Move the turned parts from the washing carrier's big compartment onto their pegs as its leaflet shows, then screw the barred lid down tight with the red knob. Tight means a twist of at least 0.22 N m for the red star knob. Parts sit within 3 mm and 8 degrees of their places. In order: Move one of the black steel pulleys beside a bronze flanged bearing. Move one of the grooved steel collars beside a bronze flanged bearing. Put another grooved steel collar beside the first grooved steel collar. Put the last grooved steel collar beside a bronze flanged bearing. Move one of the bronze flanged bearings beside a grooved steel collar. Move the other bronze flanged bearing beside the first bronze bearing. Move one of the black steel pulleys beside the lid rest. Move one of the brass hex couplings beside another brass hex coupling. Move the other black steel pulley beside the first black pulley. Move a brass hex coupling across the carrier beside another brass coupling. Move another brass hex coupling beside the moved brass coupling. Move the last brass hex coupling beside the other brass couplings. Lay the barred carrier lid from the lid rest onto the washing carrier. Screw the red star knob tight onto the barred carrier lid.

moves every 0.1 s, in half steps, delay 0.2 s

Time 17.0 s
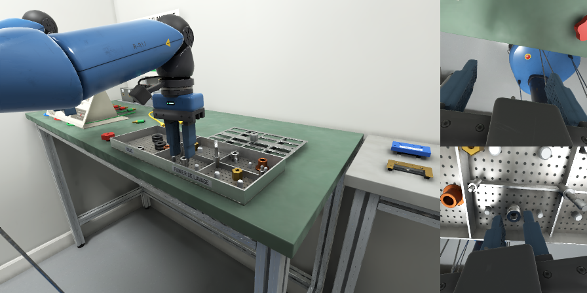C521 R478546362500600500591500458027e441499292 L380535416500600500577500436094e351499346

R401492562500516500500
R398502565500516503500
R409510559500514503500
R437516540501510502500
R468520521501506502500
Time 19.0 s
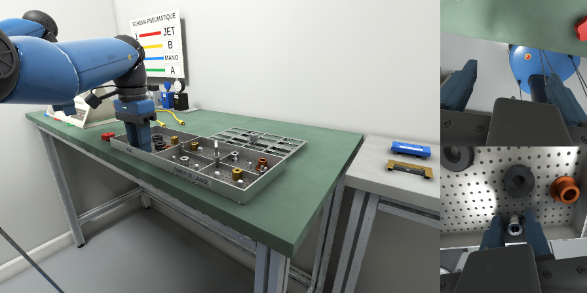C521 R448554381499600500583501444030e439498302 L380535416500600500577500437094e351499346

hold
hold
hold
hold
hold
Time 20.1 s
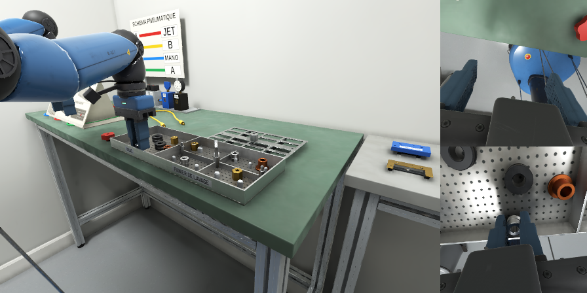C521 R448549381500600500583500444019e439498302 L380535416500600500577500437094e351499346

R547464469500462500500
R570480453500444500500
R586492444500432500500
R592498439500426500500
R595500439499426498500
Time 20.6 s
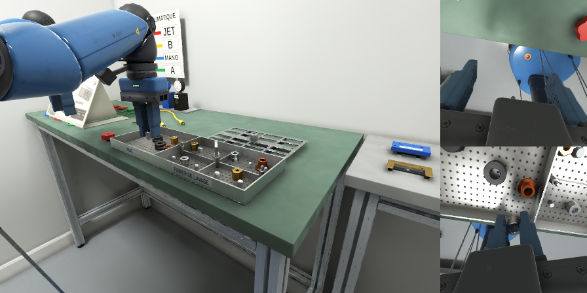C521 R462541372499600500598501481019e441499296 L380535416500600500577500436094e351499346

R590506443499430498500
R578512450500438497500
R552520466500456497500
R529526482499476498500
R512518493499490498500
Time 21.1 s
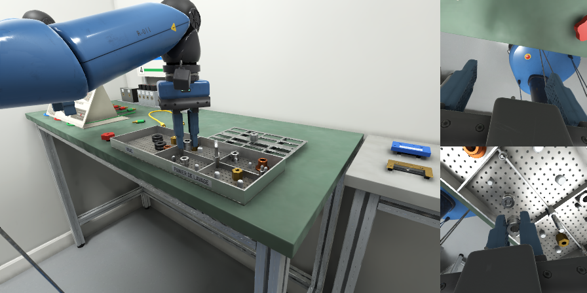C521 R484544358499600501592501539019e442499291 L380535416500600500577500437094e351499346

hold
hold
hold
R502510499
R503522500500498500500
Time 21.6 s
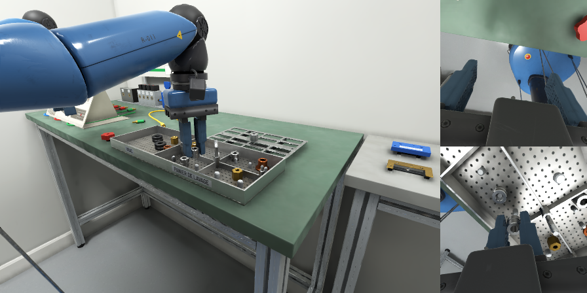C521 R485546357500600500590500543019e442499291 L380535416500600500577500436094e351499346

R503526500
R500524500
R500520500
R500514500
R500508500
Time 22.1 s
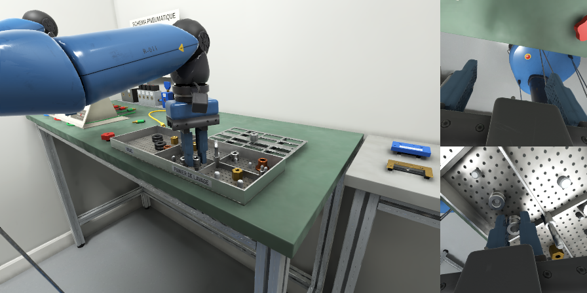C521 R486552357500600500590500544019e442499291 L380535416500600500577500437094e351499346

R500506500
hold
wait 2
R500500500500500500510
R499500498500500500508
hold
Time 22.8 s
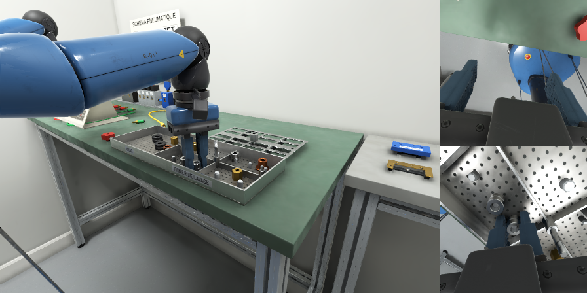C521 R486554357500600500590500544019e442499291 L380535416500600500577500437094e351499346

hold
hold
hold
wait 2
R500486500
R500472500
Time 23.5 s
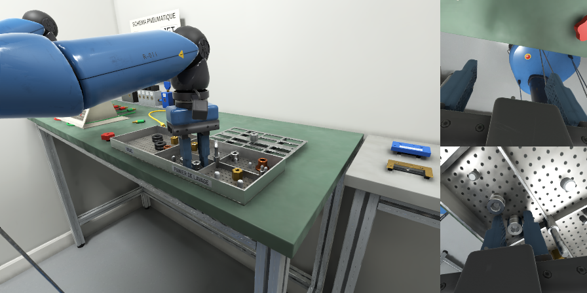C521 R486554357500600500590500544027e441499291 L380535416500600500577500436094e351499346

R500462500
R500452500
R500442500
R504440502500504500504
R526450513500522500500
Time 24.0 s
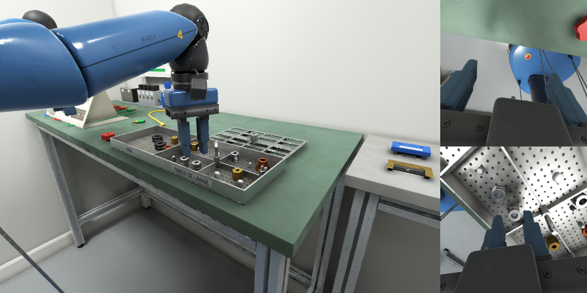C521 R486542357500600500590500544027e442499292 L380535416500600500577500437094e351499346

R550462524498540501500
R572480532498556501500
R580498535500564500500
R570514533500558500500
R553528524500544500500
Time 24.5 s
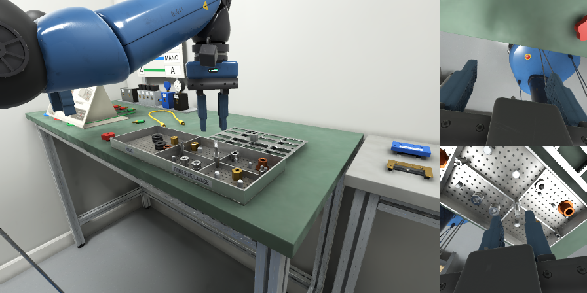C521 R500534364499600500600501505031e452496303 L380535416500600500577500437094e351499346

R527540511499524498500
R507546502
R499540498
R499530498
R499516498
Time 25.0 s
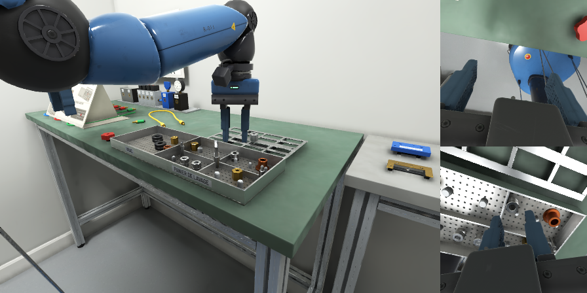C521 R508544367500600499599500484031e456495307 L380535416500600500577500436094e351499346

hold
hold
hold
R498506501
R498514501
R498518501
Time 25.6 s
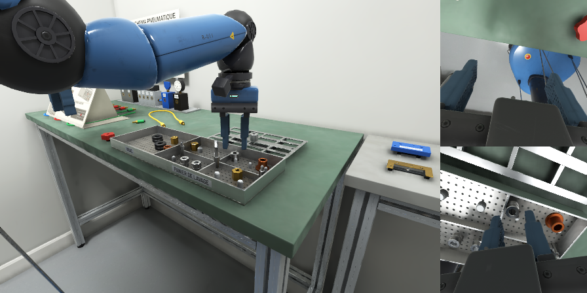C521 R507547367500600499599500484031e456495306 L380535416500600500577500436094e351499346

R498518501
R499516498
R500510500
R500504500
hold
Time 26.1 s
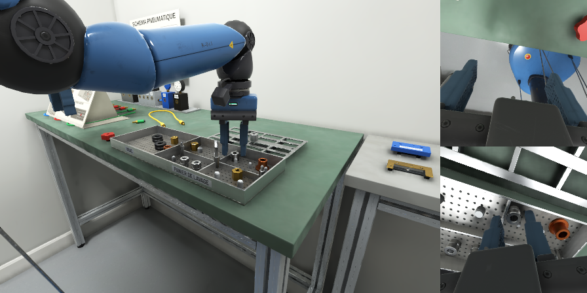C521 R507551367500600499599500484031e456495306 L380535416500600500577500436094e351499346

R499500498502500499469
hold
R500500500
hold
hold
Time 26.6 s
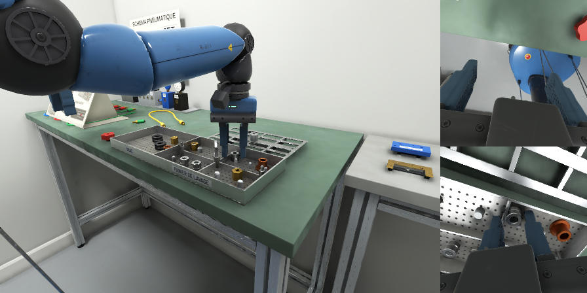C521 R507552367500600500599500484030e455495306 L380535416500600500577500436094e351499346

hold
hold
hold
R500488500
R500474500
R500460500
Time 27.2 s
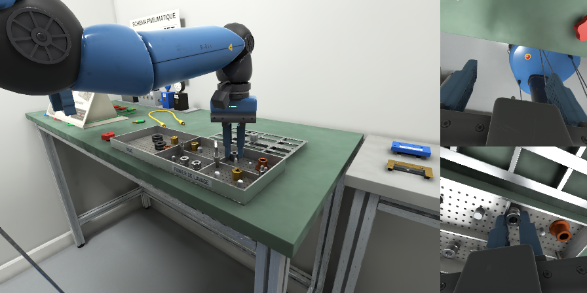C521 R507551367500600500599500484018e455495306 L380535416500600500577500436094e351499346

R494454499498498501500
R472456500498484501500
R440464499500466500500
R406478499500446500500
R385492501501434502500
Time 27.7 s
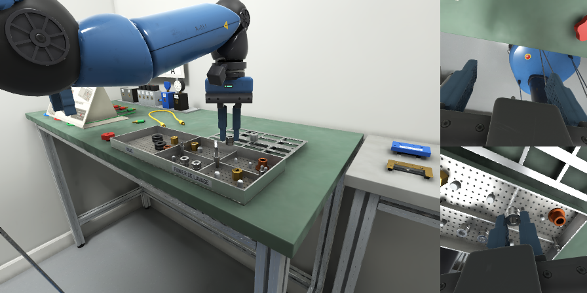C521 R501540367500600500600500497018e453496304 L381535416500600500577500437094e351499346

R385504501501436502500
R398512501498442501500
R430520500498460501500
R464526501501480502500
R487518500501492502500
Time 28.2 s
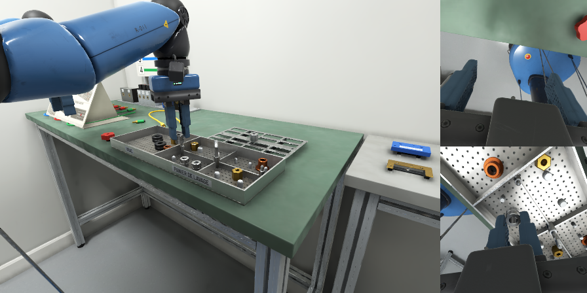C521 R473541367501600500588500548018e442499295 L380535416500600500577500437094e351499346

hold
hold
R500500500
R500502500
R501510502
R501522502
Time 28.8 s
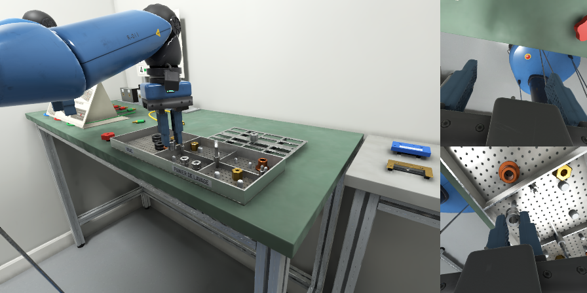C521 R472544367500600500586500551018e441499294 L380535416500600500577500436094e351499346

R501526502
R500526500
R500520500
R500514500
R500510500
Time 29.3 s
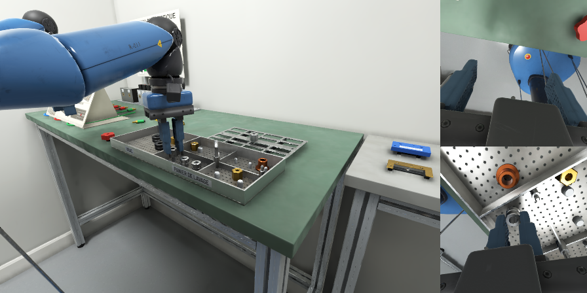C521 R472550367500600500586500551018e441499294 L380535416500600500577500436094e351499346

R500506500
hold
hold
R499500498
hold
R500500500500500500510
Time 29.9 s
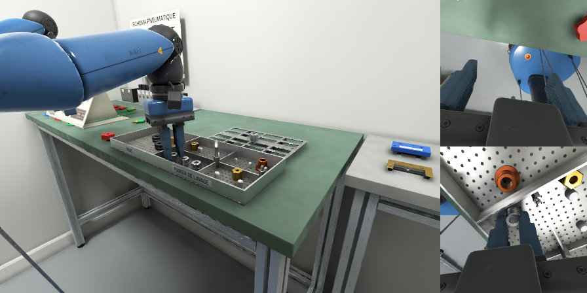C521 R472552367500600500586500551018e441499294 L380535416500600500577500437094e351499346

R500500500500500500509
hold
hold
hold
hold
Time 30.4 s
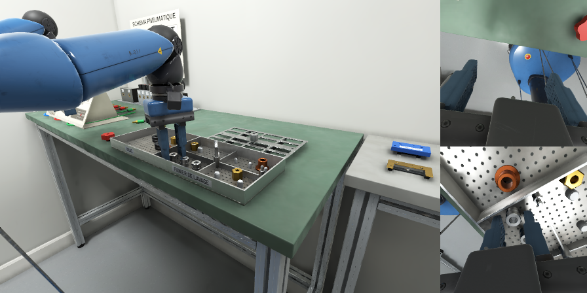C521 R472552367500600500586500551028e441499294 L380535416500600500577500437094e351499346

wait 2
R500490500
R500480500
R500468500
R498460504498498501503
R488462523500492500500
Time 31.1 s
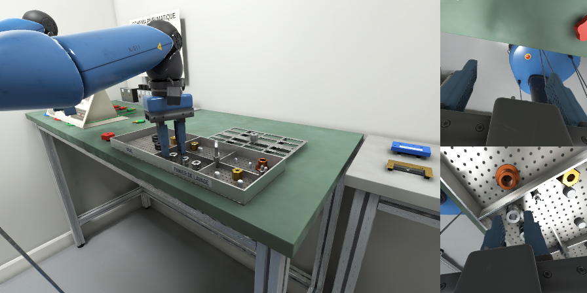C521 R472548367500600500586500551027e441499294 L380535416500600500577500436094e351499346

R475472546500482500500
R470496555500478500500
R470518552500478500500
R481524531
R495518509500496500500
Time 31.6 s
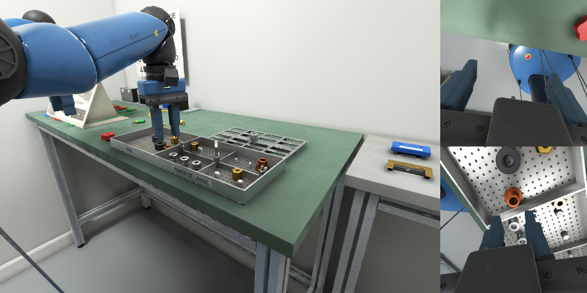C521 R466544378500600500577500564030e443497303 L380535416500600500577500437094e351499346

R500510500
hold
hold
hold
hold
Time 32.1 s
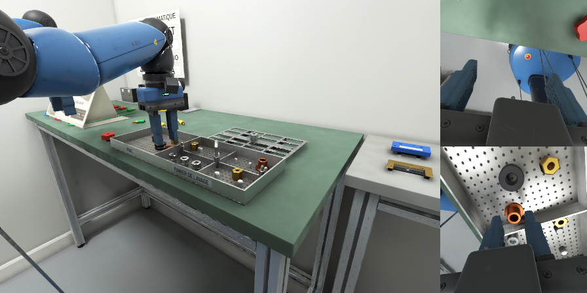C521 R465547379500600500576500565030e443497303 L380535416500600500577500436094e351499346

hold
R502508499
R500518497
R499524498
R500524500
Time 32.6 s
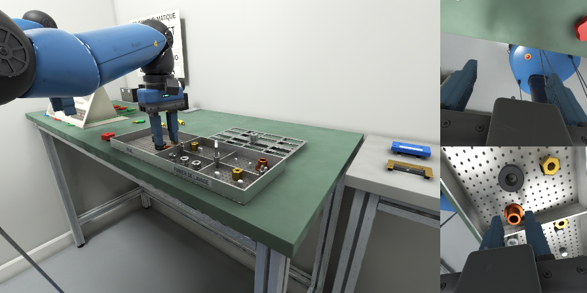C521 R465549379500600500576500565030e443497303 L380535416500600500577500437094e351499346

R500520500
R500514500
hold
hold
R500500500500500500470
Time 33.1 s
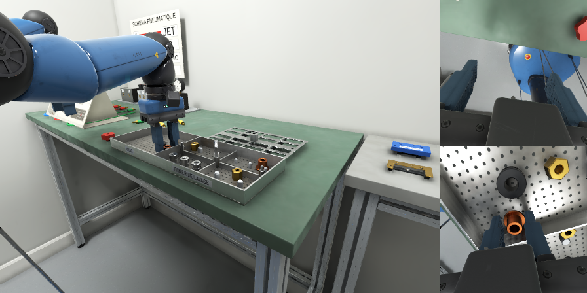C521 R465554379500600500576500565030e443497303 L380535416500600500577500437094e351499346

R500500500
hold
hold
hold
hold
hold
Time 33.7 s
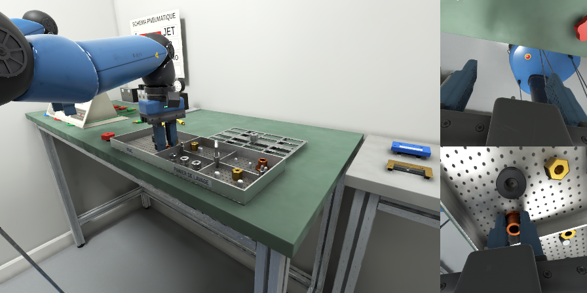C521 R465554379500600500576500565019e443497303 L380535416500600500577500437094e351499346

hold
R500488500
R500474500
R500460500
R502450496
R513448487498502501500
R525454474498504501500
